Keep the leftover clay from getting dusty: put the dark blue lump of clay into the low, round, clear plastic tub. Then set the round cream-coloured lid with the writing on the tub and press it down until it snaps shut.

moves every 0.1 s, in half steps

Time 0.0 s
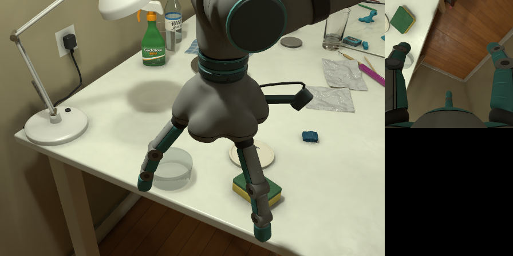C536 R507602363500600500451500413185t500394679i591553679m409553679e611506363

Rt500501500i499500500m501500500
R505500507t500512500i490494500m510494500
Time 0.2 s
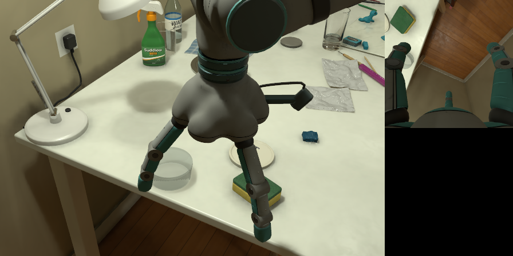C536 R507602363500600500451500413185t500395679i591552679m409552679e611506363

R514500522
R529500546t500511499i491495499m509495499
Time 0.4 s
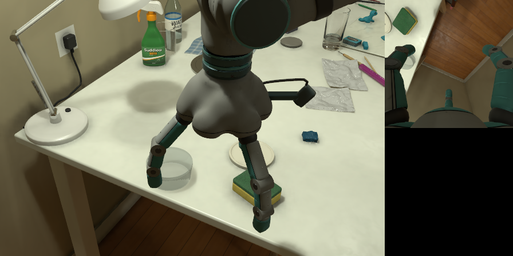C536 R509602367500600500451500413169t500406679i582547679m418547679e612506364

R545504567t500507499i491495499m509495499
R556504583t500506500i491494500m510494500
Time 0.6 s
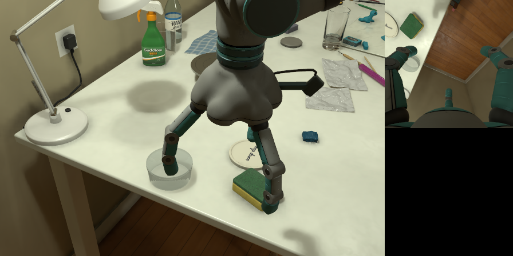C536 R514603375500600500451500413159t500410679i577545679m423545679e616503366

R561506590t500505500i490494500m510494500
R562510592t500506500i489494500m511494500
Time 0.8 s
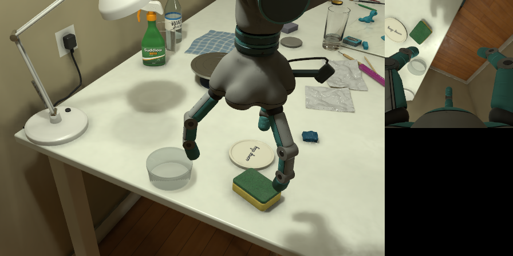C536 R521604385500600499451499413148t500413679i571541679m429541679e621501370

R562512592t500507500i490494500m510494500
R562514592t500508500i490494500m510494500
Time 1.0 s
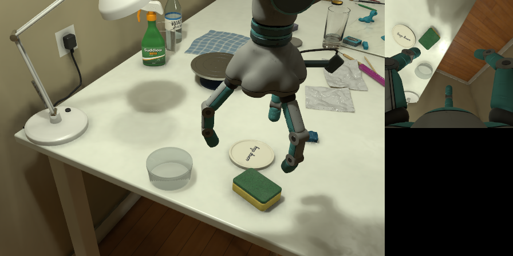C536 R528605395499600499451499413135t500418679i565537679m436537679e625499372

R562516592t500508500i489494500m511494500
R559518591t500509500i489494500m510494500
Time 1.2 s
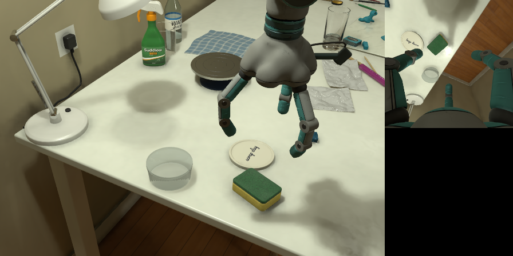C536 R535607405500600499451499413122t500423679i559534679m442534679e629498375

R559518591t500509500i489494500m510494500
R561522590t500509500i490494500m510494500
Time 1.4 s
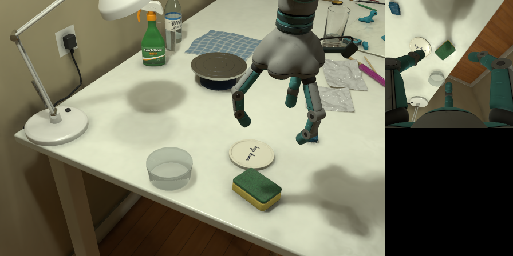C536 R541610415500600499451499413109t500429679i552530679m447530679e632497377

R562524592t500509500i490494500m510494500
R559524591t500511500i490494500m510494500
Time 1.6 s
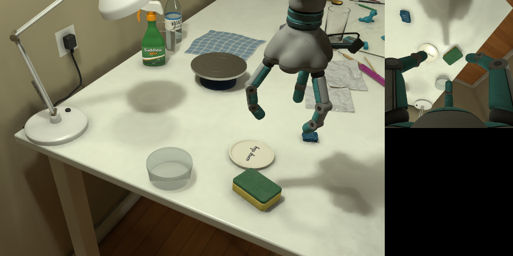C536 R548612425500600499451499413096t500434679i547527679m453527679e634497379

R559526591t500512500i490494500m510494500
R559530589t500512500i491495500m509495500
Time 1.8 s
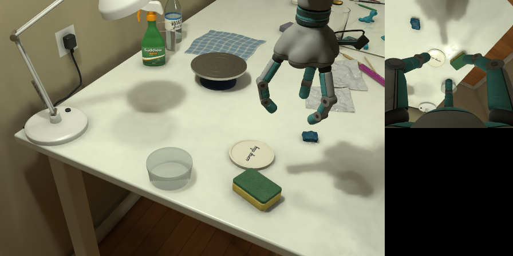C536 R554615435500600499451499413082t500442679i541523679m459524679e634497382

R559534589t500512500i496498500m504498500
R559536587t500512500i497498500m503498500
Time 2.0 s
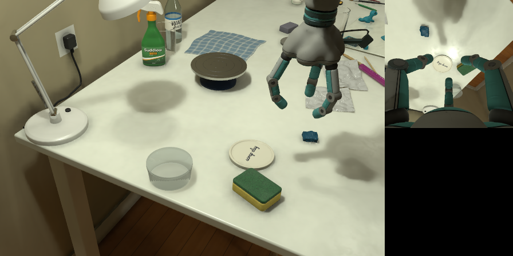C536 R561619444500600499451499413073t500449679i538522679m462522679e634497385

R557538587t500508500i499500500m501500500
R554546586t500506499i489494497m511493497
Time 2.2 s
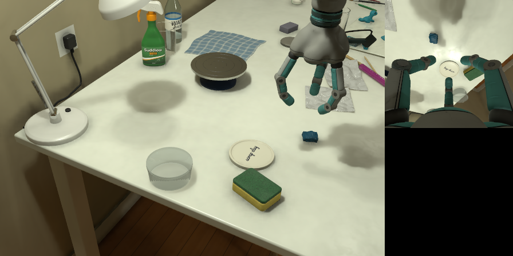C536 R567624454500600499451499413068t500455679i537521679m463521679e634499388

R554552582t500504500i499499500m501499500
R548556571t500509497i490494496m510494496
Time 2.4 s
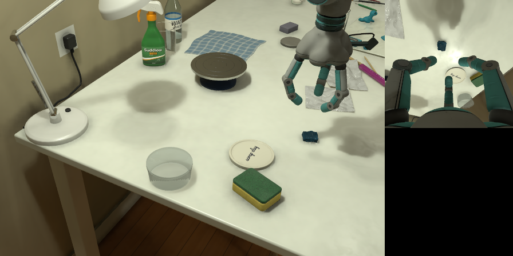C536 R573629462500600499451499413059t500457678i532519678m467518678e632501393

R535560557t500517494i483490492m517490492
R523554536t500500501i504502501m496502501
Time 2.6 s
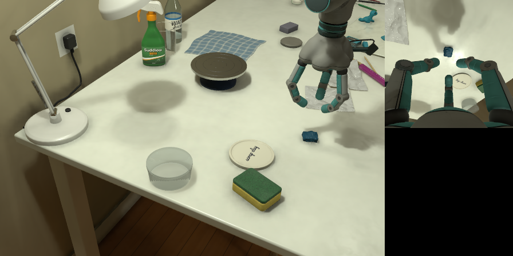C536 R577636468500600499451499413037t500468675i523513673m477513673e630503398

R511538516t500494503
R501520506
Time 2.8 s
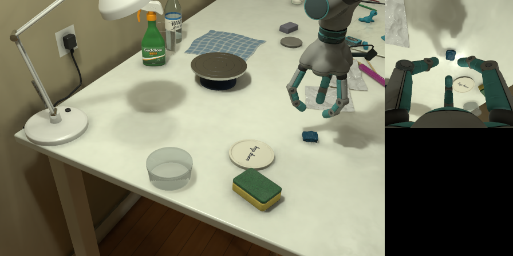C536 R577640469500600499451499413057t500460678i533519678m467518678e629505400

Rm494504502
hold
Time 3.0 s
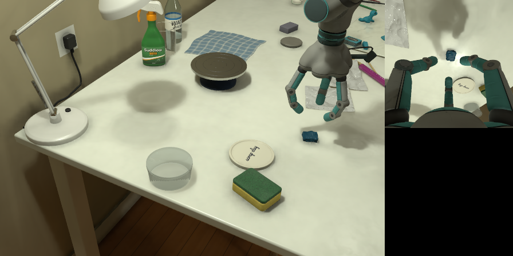C536 R577640469500600500451500413063t500458679i536520678m464520679e628505401

hold
R500502498t500501500i499500500m501500500
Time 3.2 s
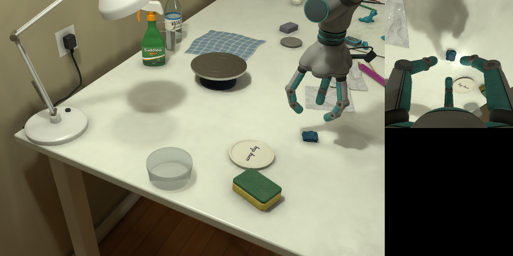C536 R577640469500600500451500413063t500458679i536520679m464521679e628505400

R499510496t500503499i497498499m504498499
R501520496t500512496i486492495m514492495
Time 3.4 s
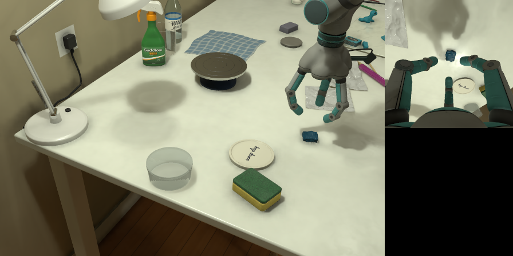C536 R577642469500600500451500413060t500460678i534520678m466520678e628505400

R501538494t500504499i496498499m505497499
R501554494t500513496i485492494m515491494
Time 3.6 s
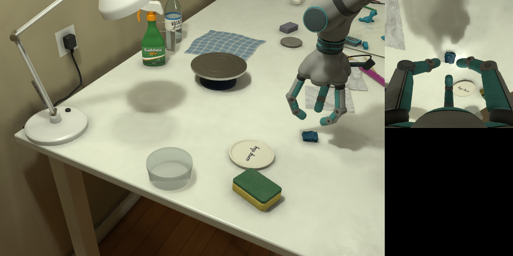C536 R577646468500600500451500413045t500466677i528516676m473516676e626506401

R501558494t500499501i500500501m500500501
R502552498t500496502i505503503m494503503
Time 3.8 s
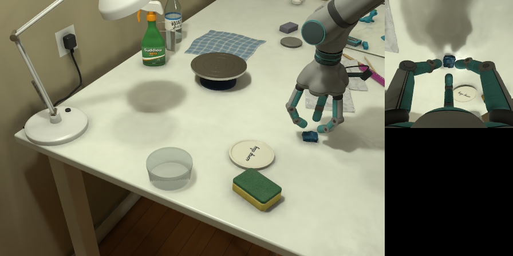C536 R577653467500600500451500413037t500469676i524514675m477513675e624509403

R500542498
R500532500
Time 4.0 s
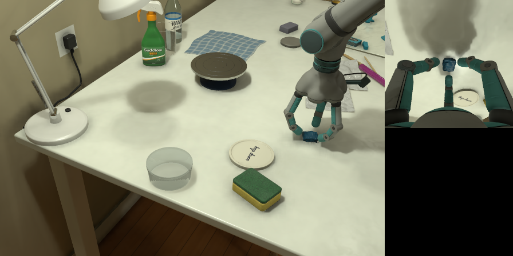C536 R577657467500600500451500413052t500463678i531518678m469518679e622511405

R500522500
R502512500
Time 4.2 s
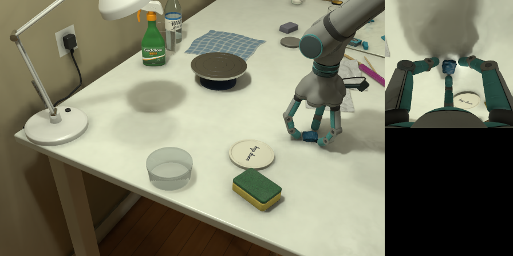C536 R577659467500600500451500413054t500463679i532518679m468518679e621512406

R500504500
hold
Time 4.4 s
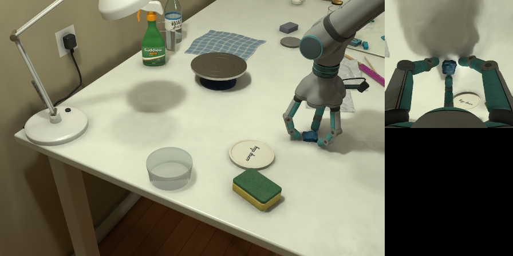C536 R577660467500600500451500413054t500463679i532519679m468518679e621512406

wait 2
Rt500505500i496498500m505498500
hold
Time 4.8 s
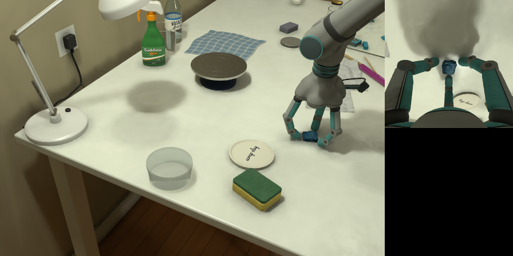C536 R577660467500600500451500413053t500464679i531518679m468518679e621512406

Ri496497500m505497500
Rt500505500i496497500m505497500
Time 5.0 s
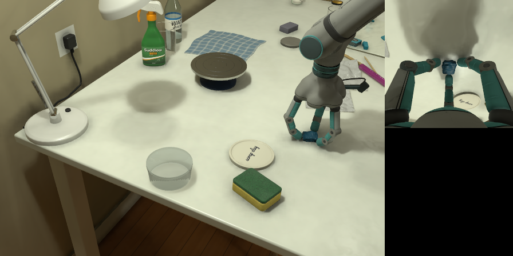C536 R577659467500600500451500413046t500467679i528517679m472516679e621512406

Ri496497500m505497500
Rt500504500i496498500m505497500
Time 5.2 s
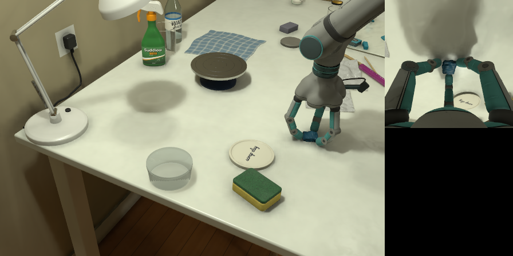C536 R577659467500600500451500413040t500470679i526515679m474515679e621512406

Rt500505500i496498500m505497500
Ri495498500m506497499
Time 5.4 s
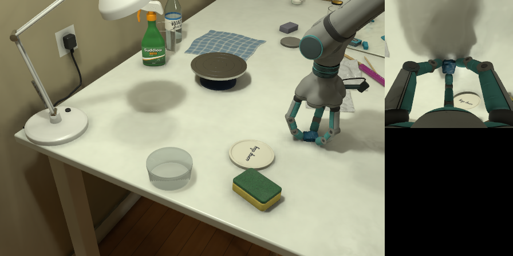C536 R577659467500600500451500413038t500471679i526514679m475514680e621512406

Rt500505500i494497500m507496499
Rt500502499i497499499m503497498
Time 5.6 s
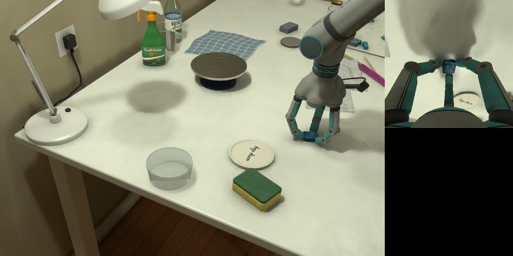C536 R577659467500600500451500413037t500472680i525514681m476515681e621512406

Rt500506497i493496496m508495496
Rt500510496i488494494m513492494
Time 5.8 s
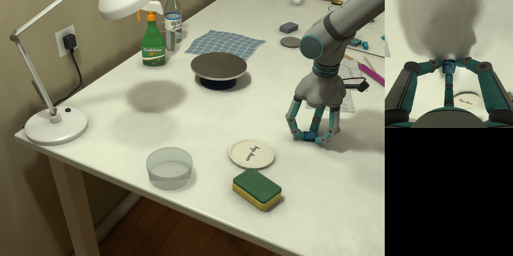C536 R577659467500600500451500413036t500473679i525513679m477514680e621512406

Rt500512495i486492493m515491492
Ri486493494m515491493
R500496500
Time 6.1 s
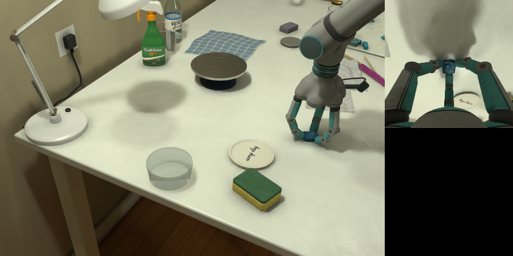C536 R577659467500600500451500413033t500474679i524513679m478514680e621512406

R500486498t500510496
R489468496
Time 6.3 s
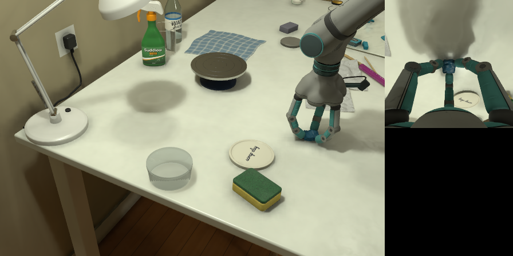C536 R577657467500600500451500413033t500474679i524512679m478514680e621512406

R474450491
R452444480
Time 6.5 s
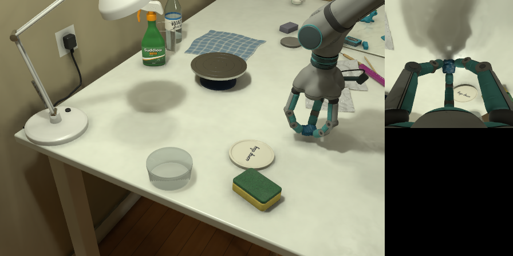C536 R573651466500600500451500413032t500474679i523512679m478514680e622510403

R427446471
R410454466
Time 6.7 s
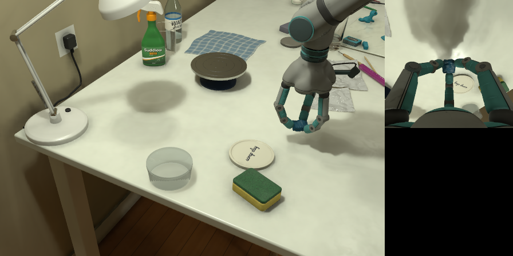C536 R565646462500600500451500413032t500474679i523512679m479514680e622509400

R404464463
R399472462
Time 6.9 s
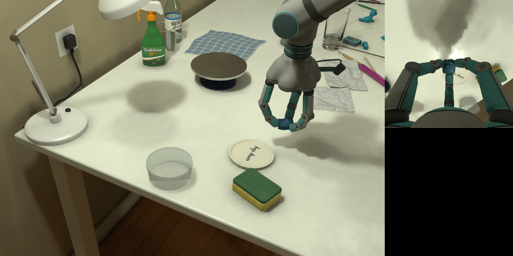C536 R554642458500600500451501413032t500475679i523512679m479514680e618509398

R399480460
R397484460
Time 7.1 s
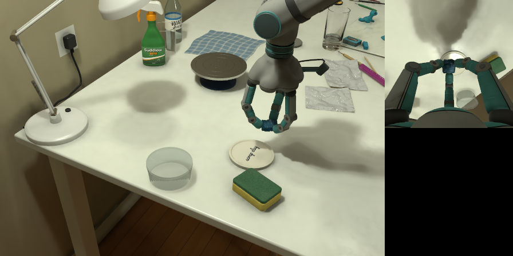C536 R543640454501600500451501413032t500475679i523512679m479514680e614511397

R397488460
R399490460
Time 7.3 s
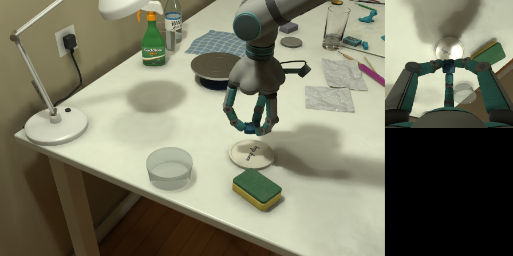C536 R531639449501600500451501413032t500475679i523512679m479514680e608514396

R399492460
R397494460
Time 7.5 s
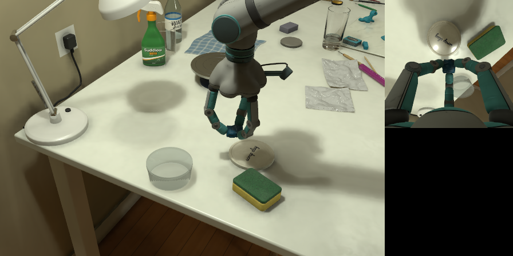C536 R520638445501600500451501413031t500475679i523512679m479514680e603518395

R395496460
R397498460
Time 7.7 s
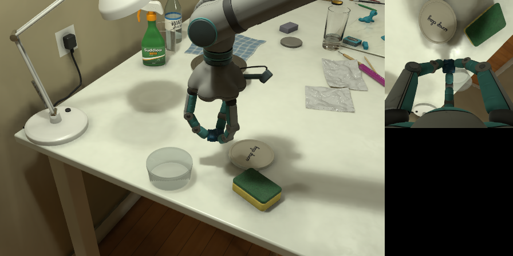C536 R509638441501600500451501413031t500475679i523512679m479514680e596523394

R397500460
R404500463
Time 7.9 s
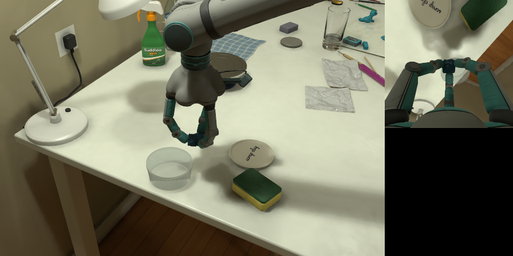C536 R498638436501600500451501413031t500475679i523512679m479514680e590530392

R417500467
R434498474
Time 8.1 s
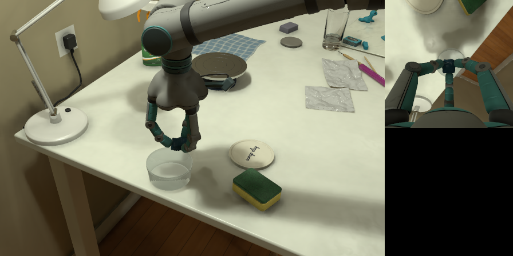C536 R489638433501600500451501413031t500475679i523512679m479514680e584537391

R456500482
R476500492
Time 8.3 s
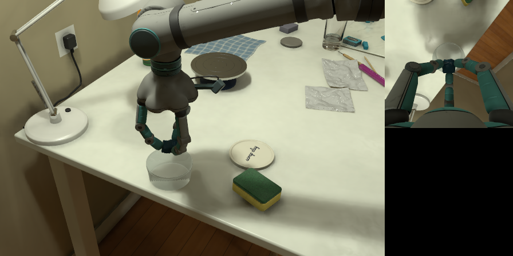C536 R485638431501600500451501413031t500475679i523512679m479514680e581542390

hold
hold
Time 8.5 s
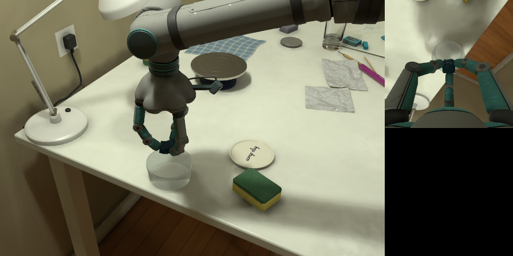C536 R485638431500600500451500413031t500475679i523512679m479514680e581543390

hold
hold
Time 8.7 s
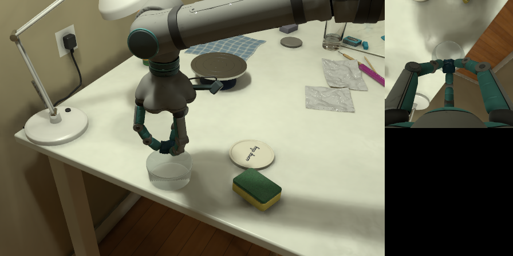C536 R485638431500600500451500413031t500475679i523512679m479514680e581543390

R500510500
R500522502
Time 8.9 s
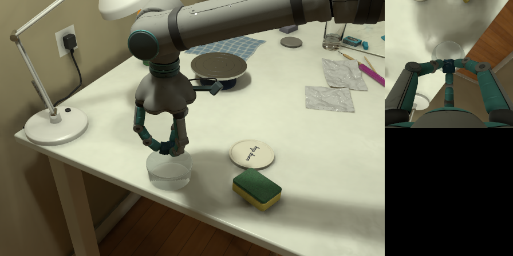C536 R485640431500600500451500413031t500475679i523512679m479514680e581543390

R502538502
R500544502
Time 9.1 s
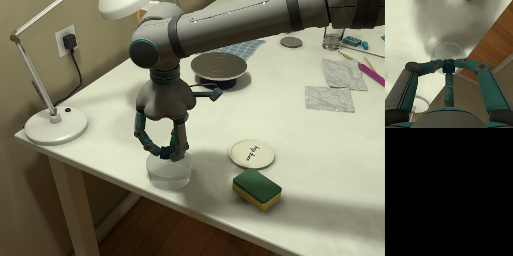C536 R485644431500600500451500413031t500475679i523512679m479514680e580545391

R502546500
R500536500
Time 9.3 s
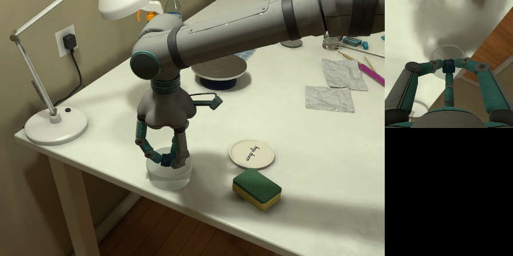C536 R485649431500600500451500413031t500475679i523512679m479514680e579547391

R500522500
R500514500
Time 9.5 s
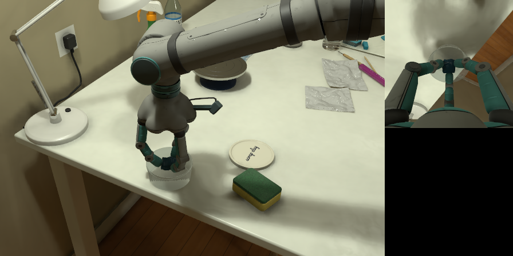C536 R485651431500600500451500413031t500475679i523512679m479514680e579548391

hold
hold
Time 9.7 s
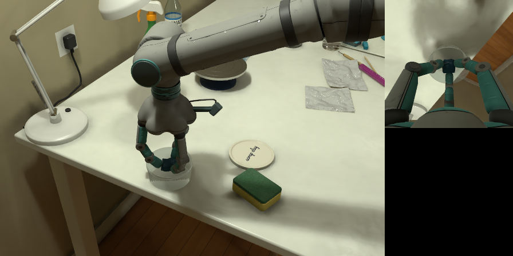C536 R485651431500600500451500413031t500475679i523512679m479514680e579549391

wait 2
Rm512492494
Rt500505497i492497496m508494495
Rt500498499i500501499m499499498
Rt500494500i505504500m494502499
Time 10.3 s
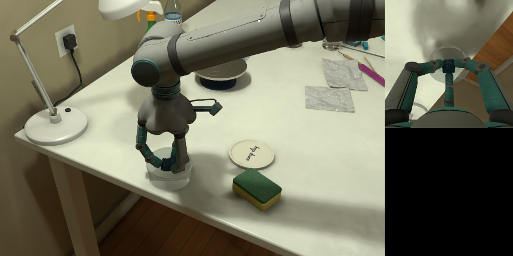C536 R485651431500600500451500413032t500474679i523512679m478514679e579549391

Rt500494500i505504500m494503499
Rt500495500m494503500
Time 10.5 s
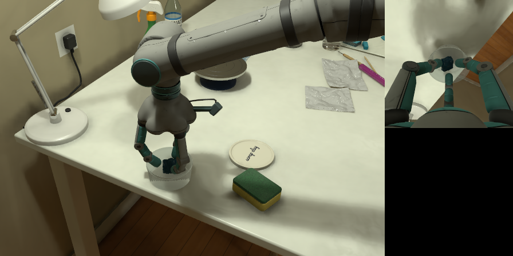C536 R485651431500600500451500413040t500470679i526515679m475515678e579549391

Rt500498500m497501500
hold
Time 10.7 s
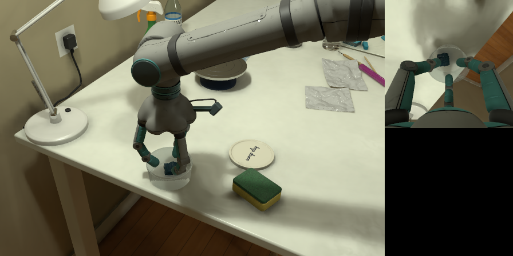C536 R485651431500600500451500413045t500468678i528516679m472516678e579549391

hold
R500492500
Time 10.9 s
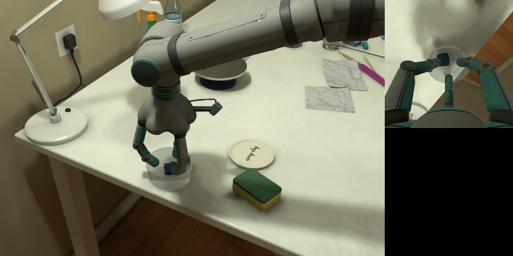C536 R485651431500600500451500413045t500468678i528516679m472516678e579549391

R500482500
R500472500
